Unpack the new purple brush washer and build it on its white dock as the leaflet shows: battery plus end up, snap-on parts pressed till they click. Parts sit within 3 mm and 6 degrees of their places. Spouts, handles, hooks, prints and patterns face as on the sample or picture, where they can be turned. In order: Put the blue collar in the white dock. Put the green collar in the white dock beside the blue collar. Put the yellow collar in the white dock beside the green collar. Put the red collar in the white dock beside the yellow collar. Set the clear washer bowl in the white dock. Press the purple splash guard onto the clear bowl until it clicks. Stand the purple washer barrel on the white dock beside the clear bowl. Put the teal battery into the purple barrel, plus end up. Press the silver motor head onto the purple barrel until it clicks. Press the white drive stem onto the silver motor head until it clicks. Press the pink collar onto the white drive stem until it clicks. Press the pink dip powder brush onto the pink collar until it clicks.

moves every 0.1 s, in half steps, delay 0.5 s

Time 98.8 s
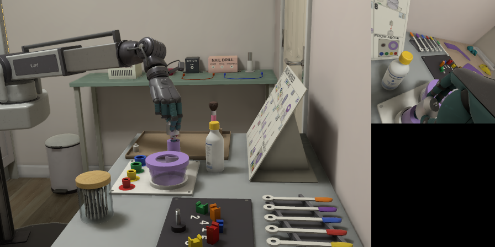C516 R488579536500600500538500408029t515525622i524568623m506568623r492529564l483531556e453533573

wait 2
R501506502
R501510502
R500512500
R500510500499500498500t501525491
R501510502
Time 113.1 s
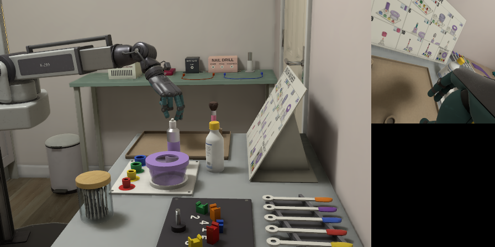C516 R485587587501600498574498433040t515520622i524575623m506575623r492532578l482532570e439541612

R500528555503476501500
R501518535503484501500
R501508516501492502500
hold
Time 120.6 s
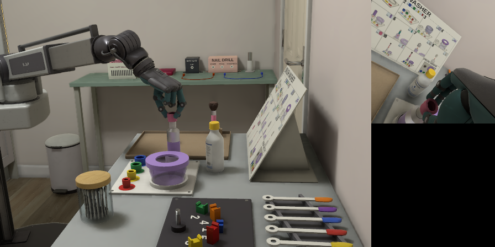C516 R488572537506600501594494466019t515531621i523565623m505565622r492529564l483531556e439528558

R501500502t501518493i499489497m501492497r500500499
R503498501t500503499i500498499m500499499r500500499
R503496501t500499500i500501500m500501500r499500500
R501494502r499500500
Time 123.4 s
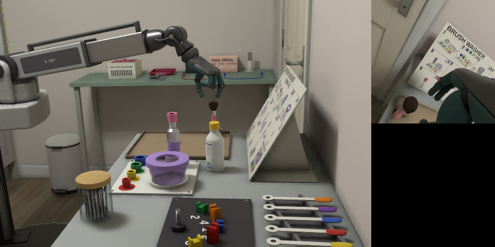C516 R519574610501600501594500466044t515518622i524577623m506577623r491531578l482532570e467528621

hold
hold
hold
R499500498
hold
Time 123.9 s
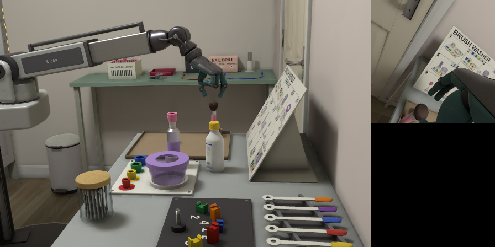C516 R520574613501600501594500466044t515518622i524577623m506577623r491531578l482532570e469529624

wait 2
R502520499
R502540499
R502554499
R500556500
R500554500
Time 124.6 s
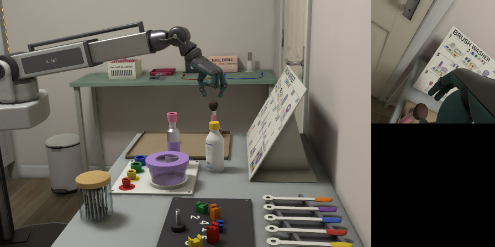C516 R520574613501600501594500466044t515518622i524577623m506577623r491531578l482532570e468529624

R500542500
R502534499
R500528500
R501518502
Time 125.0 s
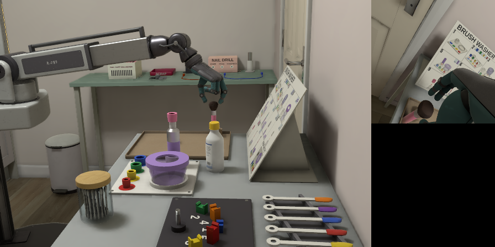C516 R520583613500600501594500466044t515518622i524577623m506577623r491531578l482532570e468538624

hold
hold
hold
Rt500503500i500497500m500497500
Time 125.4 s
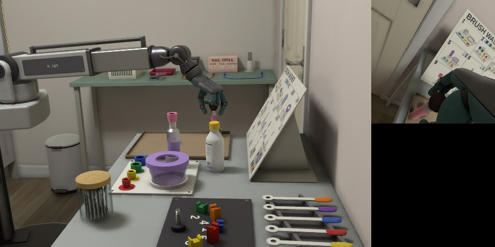C516 R520592613501600501594500466044t515518622i524577623m506577623r491531578l482532570e468544624

Rt500505500i500495500m500496500
Rm500496500
Rt500504500i500496500m500496500
Rt500504500i500497500m500496500
Rt500504500i500496500m500496500
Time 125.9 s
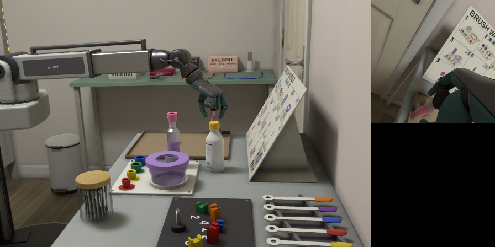C516 R520593613501600501594500466043t515518622i524576623m506577623r491531578l482532570e468545624

Rt500504500m500496500
Rt500505500i500496500m500496500
Rt500505500i500497500m500496500
Rt499505500i500496500m500496500
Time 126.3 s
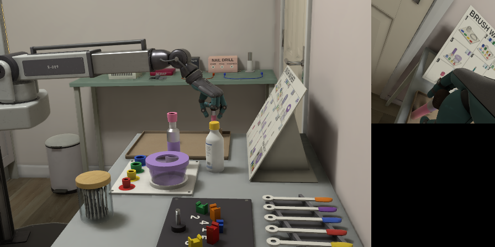C516 R520593613501600501594500466033t515524622i524571623m506571623r491531578l482532570e468545624

Rt499505500i500496500m500496500
Rt500505500i500496500m500496500
Rt500505500i500496500m500496501
Ri500496499m500496500
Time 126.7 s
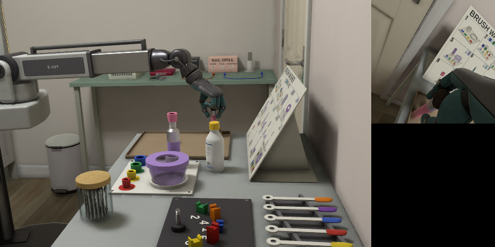C516 R520593613501600501594500466022t516529622i524567623m506566623r491531578l482532570e468545624

Rt500499500i500499500m501500500
Rt501508497i499497500m500497498r500500498
Rt502517493i498494498m500493496r500499496l501499497
Rt503522490i498490497m499489495
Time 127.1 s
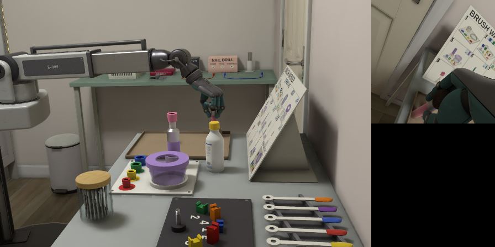C516 R520593613501600501594500466013t515534622i524562623m506562623r491531578l482532570e468545624

R500498500r500499496l502499496
R500494500t502519492r500499496l502500496
R502490499r500499496l502500496
R502484499m500491496r500499496l501499496
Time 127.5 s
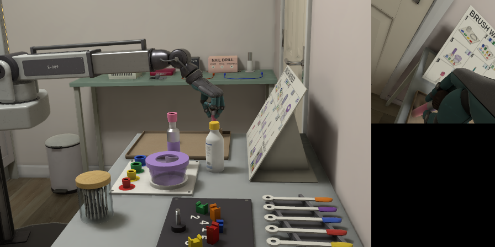C516 R520593613501600501594500466010t515535622i524561623m506560622r491531577l482532569e468545624

R502478499r500499496l500499496
R500472500
R500466500r500499496l500500497
R500460500r500499496
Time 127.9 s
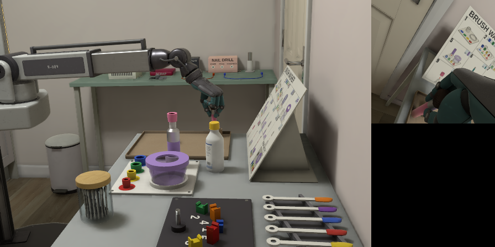C516 R520592613501600501594500466008t516537621i524561622m506559622r492530573l484531564e468544624

R497456488
R486452464r500500496l500501499
R475450440
R468454421
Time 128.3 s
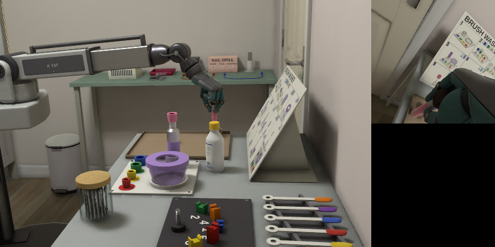C516 R520586613501600501594500466008t516537621i524561622m506559622r492529569l483530559e468539624

R463456410
R462460408
R462460408t501518492r500501498
R463460410
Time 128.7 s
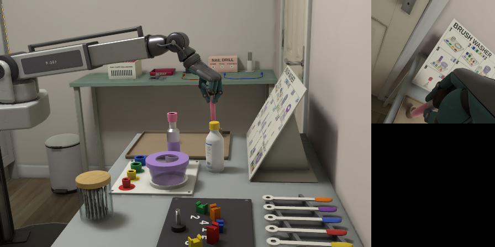C516 R517576606501600501594500466008t516537621i524561622m506559622r492528565l483531557e466530618

R463460410
R463460410
R462460408
R463460410
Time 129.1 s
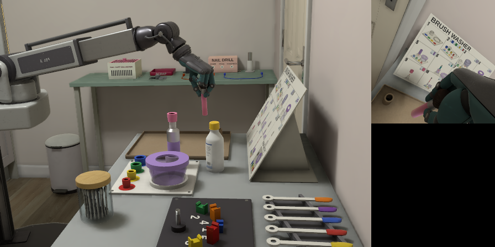C516 R509567586501600501594500466008t515537621i524561622m506559622r492528565l483531557e459523601

R463460410
R463460410
R463464410
R465474413
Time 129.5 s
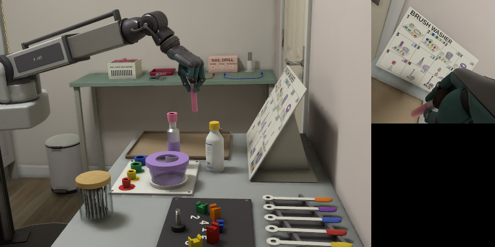C516 R501558567501600501594500466008t515537621i524561622m506560622r492529564l483531557e452515584

R470488429
R482510457
R494518480
R498512494
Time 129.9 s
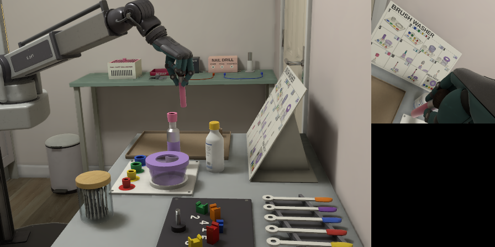C516 R493550547501600501594500466008t515537621i524561622m506560622r492529564l483531557e446508567

hold
R501500502
hold
hold
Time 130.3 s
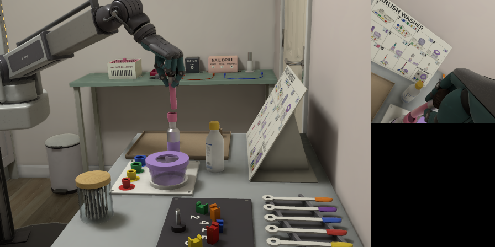C516 R488550536501600501594500466008t515537621i524561622m506560622r492529564l483531557e442508557

hold
R502498503
hold
R502500503
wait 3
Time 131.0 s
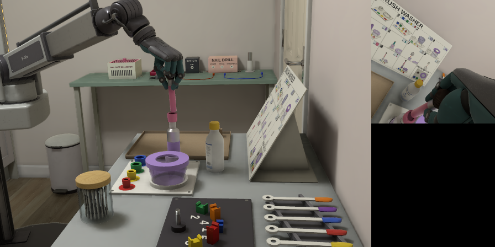C516 R488551536501600501594500466008t515537621i524561622m506560622r492529564l483531557e442508557

R499504503499500503500
R498508504499500506500
R498510504
R499510503
R501510502
R501510502
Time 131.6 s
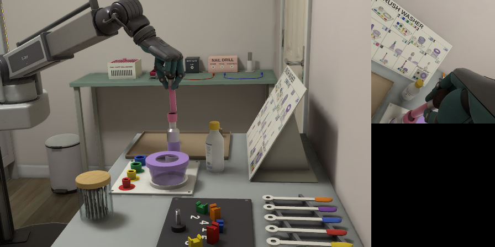C516 R488551536500600501594500466008t515537621i524561622m506560622r492529564l483531557e442508557

R501512502
hold
R503504501
hold
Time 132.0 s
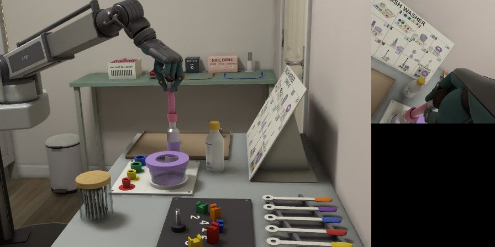C516 R487553537498600500594502466008t515537621i524561622m506560622r492529564l483531557e442510558

Rt500517492i498490497
hold
R501504502t501522490i498487496m500489495
R501512502t502523490
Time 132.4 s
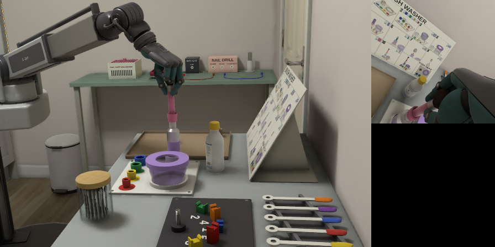C516 R487555537498600500594502466008t515537621i524561622m506560622r492529564l483531557e442511558

R501518502
R503524501
R503526501m499489495
hold
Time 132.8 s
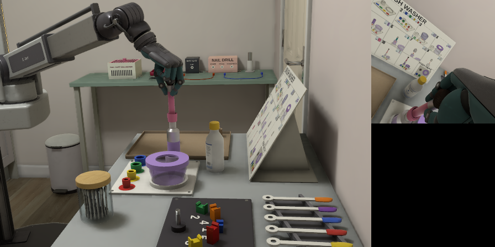C516 R487555536498600500594502466008t514537621i524560622m506559622r492529564l483531557e442512558

Rt504524489i496489497
hold
hold
R502506499t502513495i499494498m500495498r500500499
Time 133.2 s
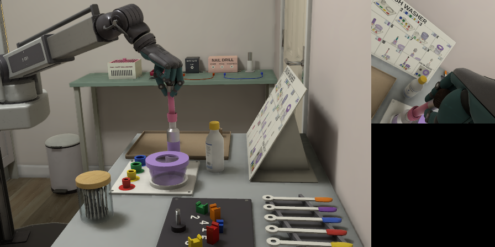C516 R487556537499600500594501466007t514537621i525559622m506559622r492529564l483531557e442513558

R502498499t500501500i501500500m500501500r500500501l500500501
R502496499t500499500i501500500r499500500l499500500
R501496502i500500499r500500499l500500499
R501496502i500500499m500501500r500500499l501500500
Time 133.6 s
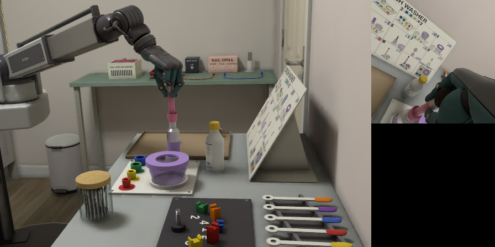C516 R487557537499600500594501466007t513537621i524560622m506558621r492529564l483531557e442513558

R501494502t500500499i500501500l501500500
Rt500495499i500505500m500505500r500500501l500500501
R501496502t501489500i500511501m500510501r500501507l500499505
Rt501486501i499513501m500513501r500501506l500500510
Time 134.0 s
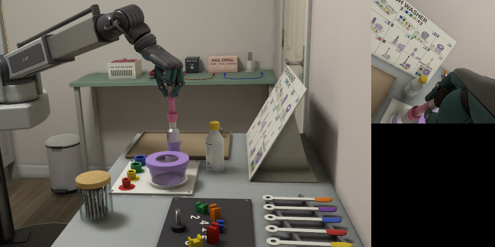C516 R487556536498600500594502466011t513535622i525562623m506560622r492529565l482531557e442512558

R503496501t501487501i499513500m501513501l500500506
R503492501t501488501i499512500m501512500r499501507l500501505
R501490502t501489500i499511500m500511500r499501507
R501484502m500507500r499500505
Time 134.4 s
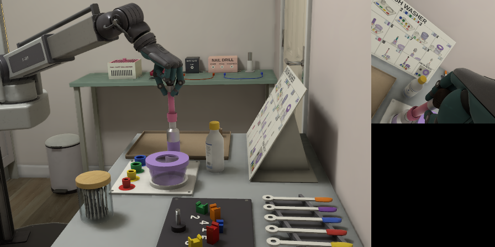C516 R487555536498600500594502466017t513532621i525565622m506563622r492529565l482531557e442512558

R501478502i500502500r500501502l500501505
R502462503t500498500r500501501
R502444503
R499424506l500501502
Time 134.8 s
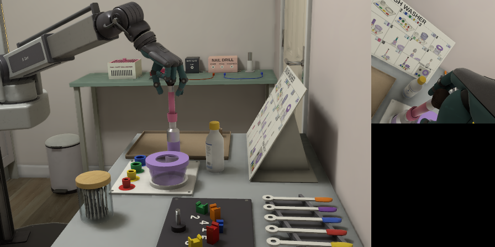C516 R487554536498600500594502466049t515516622i524581623m507580623r492530574l482531565e442510558

R489416512
R463440531
R437472550
R427492557
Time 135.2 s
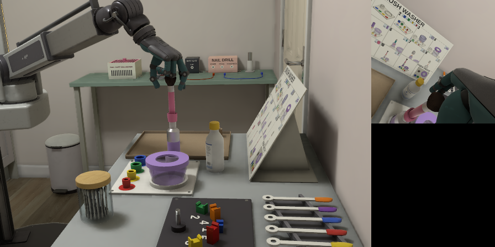C516 R487548537498600500594502466059t515511622i524585623m506585623r491531578l482532569e442503558

R432498554500500500500
R451500542
R468502528
R485500514
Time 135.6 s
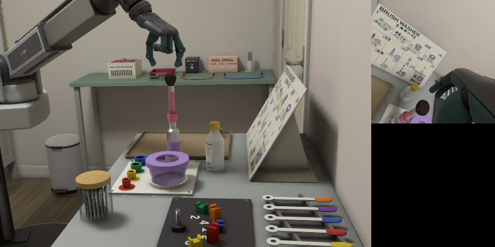C516 R482533541498600500594501466060t515510622i524585623m506585623r491532579l482532570e435493563

hold
hold
hold
hold
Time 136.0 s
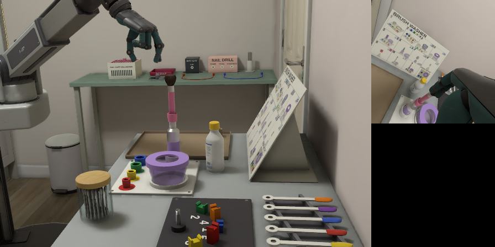C516 R468533551499600500594501466060t515510622i524585623m506585623r491532579l482532570e424493572

hold
hold
hold
hold
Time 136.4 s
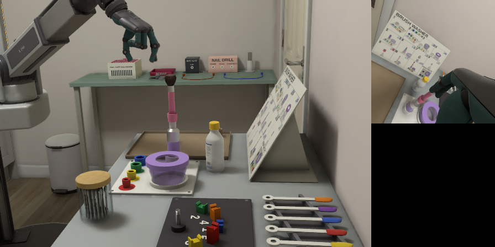C516 R467533552499600500594501466060t515510622i524585623m506585623r491532579l482532570e423493572

hold
hold
hold
hold
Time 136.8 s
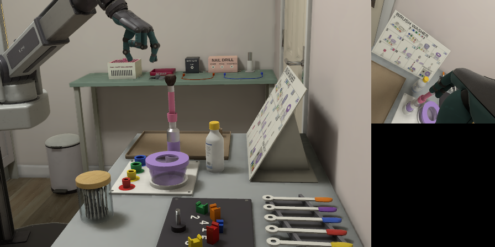C516 R467533552499600500594501466060t515510622i524585623m506585623r491532579l482532570e423493572

hold
hold
hold
hold
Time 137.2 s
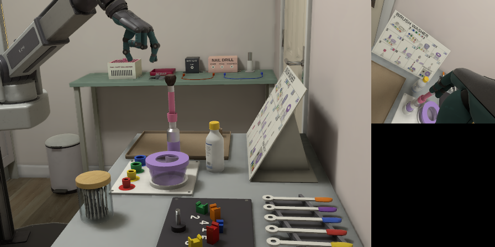C516 R467533552499600500594501466060t515510622i524585623m506585623r491532579l482532570e423493572

done
